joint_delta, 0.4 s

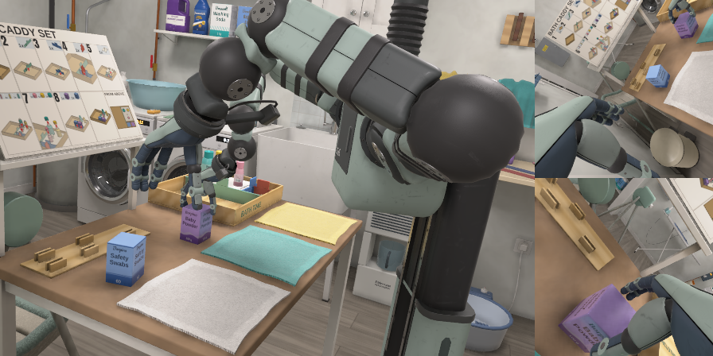R joints 118 33 37 132 64 39 28, 425 -246 87, 0 -1 -100, 91 -42 1, 73, tips 12 -4 104, 20 82 105, 6 83 105, -8 34 55. L joints 142 79 65 125 68 -17 -76, 409 276 285, 0 0 -100, -76 64 0, 81, tips 13 10 103, 18 -89 104, 3 -89 105, -11 -90 102. Torso joints 753. Base. Camera 309 889 480, -4 -97 -25, -99 1 12

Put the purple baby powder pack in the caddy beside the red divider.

R473502503486496520493499t500501500i500499500m500500500r500500500 L502499501499502498501500 T499 B500500500
